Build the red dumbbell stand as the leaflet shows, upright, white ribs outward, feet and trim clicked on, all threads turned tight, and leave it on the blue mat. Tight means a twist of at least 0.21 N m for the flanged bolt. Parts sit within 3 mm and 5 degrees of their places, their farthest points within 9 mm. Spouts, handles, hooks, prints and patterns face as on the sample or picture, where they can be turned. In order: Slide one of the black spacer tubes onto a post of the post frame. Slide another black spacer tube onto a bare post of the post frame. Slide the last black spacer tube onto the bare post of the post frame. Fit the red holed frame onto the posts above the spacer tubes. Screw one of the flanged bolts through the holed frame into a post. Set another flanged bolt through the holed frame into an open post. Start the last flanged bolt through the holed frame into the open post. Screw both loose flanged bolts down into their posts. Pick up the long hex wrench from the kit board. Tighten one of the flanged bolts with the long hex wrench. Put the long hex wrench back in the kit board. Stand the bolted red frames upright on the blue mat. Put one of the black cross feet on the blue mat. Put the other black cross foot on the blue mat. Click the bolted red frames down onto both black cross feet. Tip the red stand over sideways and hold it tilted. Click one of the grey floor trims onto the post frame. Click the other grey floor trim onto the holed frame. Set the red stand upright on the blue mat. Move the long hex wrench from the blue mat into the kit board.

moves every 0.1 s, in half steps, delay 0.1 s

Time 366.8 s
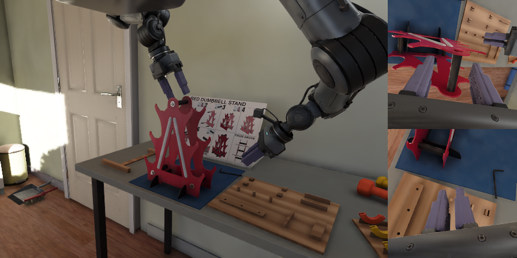C514 R544571438440574532505463593014e564493353 L488523457543590494577460450056e416446525

R509516553553430475500 L482498586488500507500
R509518553553430475500 L479498590488500507500
R510518555556430476500 L481496584490500506500
R509520553554430477500 L484496570491500505500
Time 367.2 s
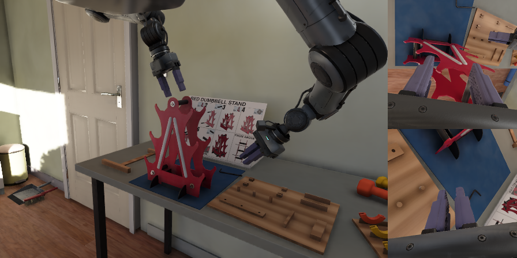C514 R546575449438573530452435560014e568493368 L484522477538591486579460454056e395441525

R511518554554432477500 L487500552493500504500e469480495
R511518554557432478500 L493500535
R510518552558430479500 L496500516498500501500
R508518549558432479500 L499500505
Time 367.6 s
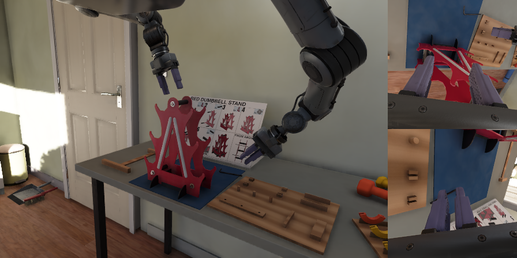C514 R548579461435571526426433497014e570491388 L481522486536592482580460455056e390438524

R506522545558434479500
R502530534559434478500
R498532527561434477500
R495536519560436476500
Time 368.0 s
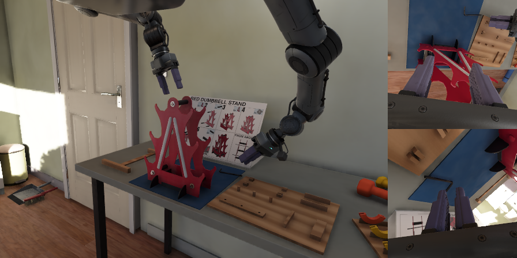C514 R549585470433570525435461435014e567487406 L481522487536592482580460455056e390438524

R495534515553444480500
R497530511540456485500
R499522510526472489500
R499514505
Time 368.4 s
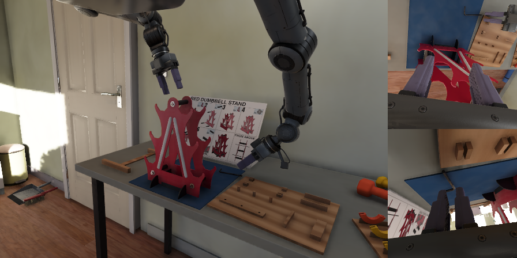C514 R548591473433570524464497407014e560486418 L481522487536592482580460455056e390438524

R500508500502498499500
hold
hold
hold
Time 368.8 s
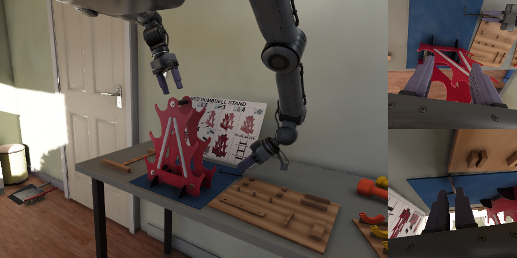C514 R548593474433570524466500406014e559486419 L481522487536592482580460455056e390438524

hold
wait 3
L499500498
hold
hold
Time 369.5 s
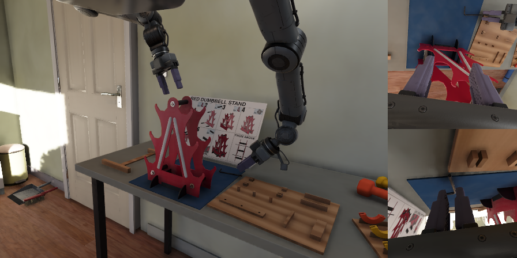C514 R548593474433570524466500406014e559486419 L481522487536592482580460455056e390438524

hold
R499510498
R501518497
R499522498
R503520501
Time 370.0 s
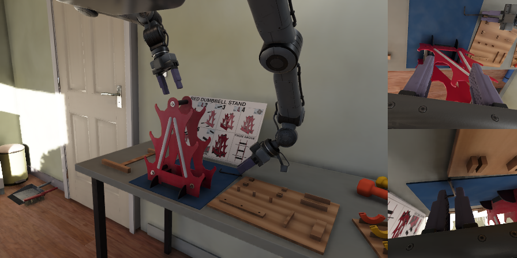C514 R548595473433570524466500406014e555487421 L481522487536592482580460455056e390438524

R500516500
R500510500
hold
hold
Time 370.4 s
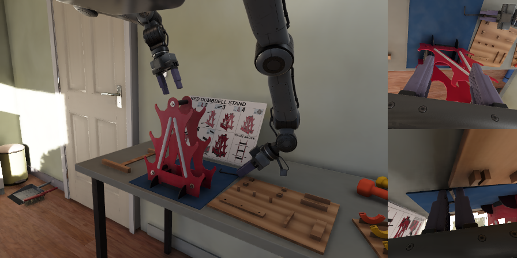C514 R548598473433570524466500406014e553488421 L481522487536592482580460455056e390438524

hold
R498500501500500500497
hold
R500500500
R500500500500500500497
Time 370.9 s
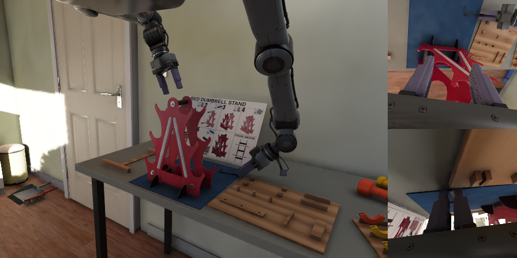C514 R548598473433570524466500406011e553488421 L481522487536592482580460455056e390438524

hold
R500500500500500500497
hold
hold
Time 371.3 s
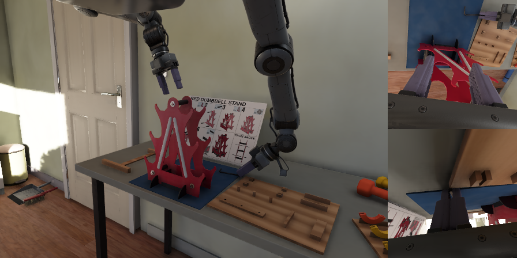C514 R548598473433570524466500406004e553488421 L481522487536592482580460455056e390438524

hold
hold
R500500500500500500507
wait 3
R499498498
R499488498e524490493
R500474500500500500507e547484477
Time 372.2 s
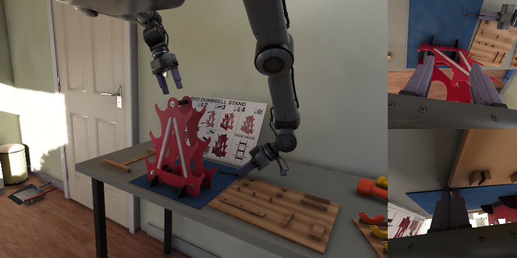C514 R547597473433570524466500406005e555488420 L481522487536592482580460455056e390438524

R503462501e562482460
R502460499e555484455
R502466499e538490463
R500478500
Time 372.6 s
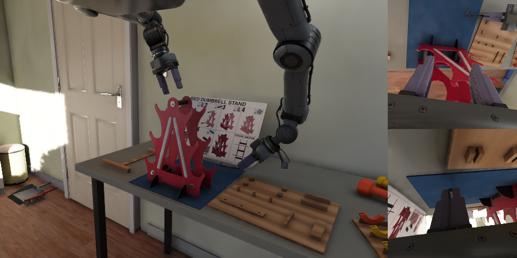C514 R548590473434571524466500406005e567484412 L481522487536592482580460455056e390438524

hold
hold
hold
hold
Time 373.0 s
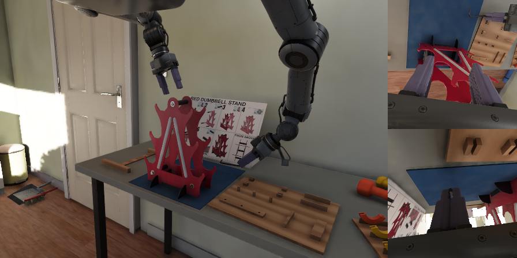C514 R548588473433571524466500406005e568484411 L481522487536592482580460455056e390438524

R500494496498500497500
R504486491497500490500
R510474482492502484500
R515460475491504477500
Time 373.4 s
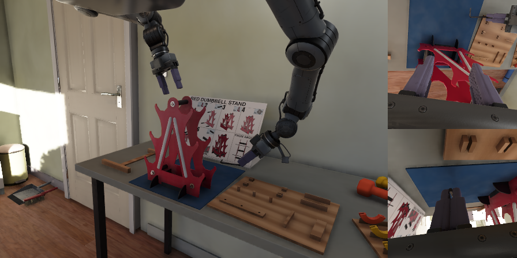C514 R549585471439576522466499406005e573483402 L481522487536592482580460455056e389438524

R521446464489504469500
R524438458486504462500
R525442445481504458500
R527454432479506457500
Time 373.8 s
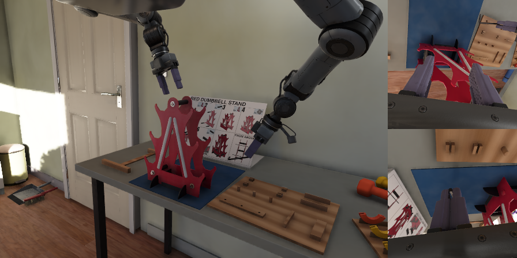C514 R554573462464592515462500408005e584476386 L481522487536592482580460455056e389438524

R531474416479506457500
R534494402476506456500
R535504395474508457500
R535504395474508457500
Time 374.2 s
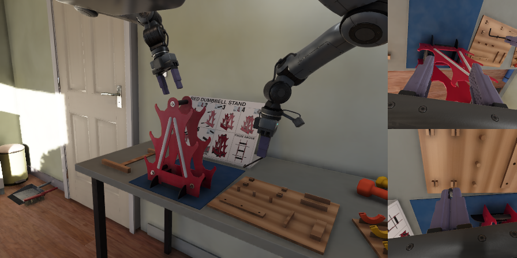C514 R562570441497600499456497410005e587471378 L481522487536592482580460455056e389438524

R535504392474508457500e500496504
R534502393474508457500e504490526
R531500409477508462500e503490536
R525500424480506467500e501486553
